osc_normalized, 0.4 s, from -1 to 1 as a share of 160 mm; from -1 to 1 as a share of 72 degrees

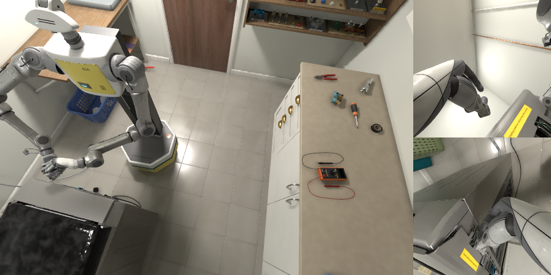R 603 -218 -10, 82 56 10, 12 0 -99, 0, tips 18 41 123, 19 59 124, 7 47 75, -11 44 66. L 600 -144 122, 79 -59 -17, 13 43 -89, 5, tips 17 -36 122, 18 -66 123, 7 -47 80, -11 -44 71. Base. Camera 708 713 1090, -44 -6 -90, -17 99 1

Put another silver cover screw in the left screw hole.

[0.024, -0.008, -0.005, 0.000, -0.049, 0.010, 1.00, 0.000, 0.000, 0.000, 0.000, 0.000, 0.000, 0.000, 0.000, 0.000, 0.000, 0.000, 0.000, 0.000, 0.000, 0.000, 0.000, 0.000, 0.000, 0.92, 0.000, 0.000, 0.000, 0.000, 0.000, 0.000, 0.000, 0.000, 0.000, 0.000, 0.000, 0.000, 0.000, 0.000, 0.000]
